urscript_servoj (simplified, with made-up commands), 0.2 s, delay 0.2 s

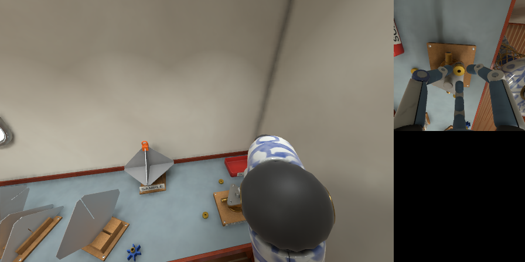R joints -57 18 -65 113 18 60 171, 441 5 119, 0 -1 -100, -99 12 0, 33, tips 0 -24 147, 21 12 147, -22 13 147. Torso joints 423. Base. Camera 28 165 669, 83 13 -54, 16 -99 0
servoj([-1.0019, 0.3121, -1.1426, 1.9755, 0.3141, 1.0533, 2.9797])
rq_move(195)
set_thumb([0.000, -0.024, 0.147])
set_index([0.021, 0.012, 0.147])
set_middle([-0.022, 0.013, 0.147])
set_torso([0.423])
set_base([0.000, 0.000, 0.0000])

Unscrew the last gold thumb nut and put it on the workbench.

servoj([-1.0265, 0.3822, -1.1988, 2.0014, 0.4030, 1.0297, 2.8981])
rq_move(241)
set_thumb([0.000, -0.017, 0.147])
set_index([0.014, 0.008, 0.147])
set_middle([-0.014, 0.008, 0.147])
set_base([0.000, 0.000, 0.0001])
